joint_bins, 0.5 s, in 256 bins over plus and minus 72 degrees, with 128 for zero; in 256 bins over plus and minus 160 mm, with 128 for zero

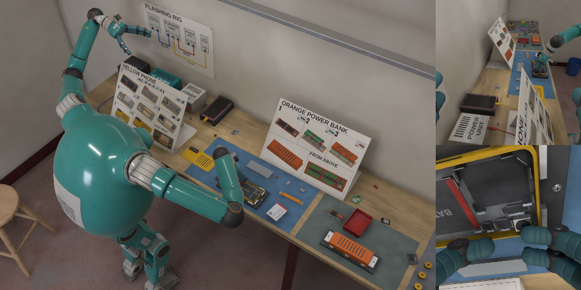R joints 32 75 -37 129 50 -74 -29, 412 -313 27, 40 -2 -92, 4 100 0, 23, tips 0 -21 130, 12 19 129, -12 19 130. L joints 44 65 20 91 -54 92 -130, 440 308 422, 24 -93 -30, -97 -24 -4, 126, tips 0 75 145, 12 -74 147, -12 -74 147. Torso joints 476. Base. Camera -484 -1116 1609, 46 47 -75, 69 -72 -3

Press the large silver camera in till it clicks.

127 127 127 127 126 129 128 50 128 128 128 128 130 131 128 128 128 128 128 128 128 128 128 128 255 128 128 128 128 128 128 128 128 128 128 128 128 128
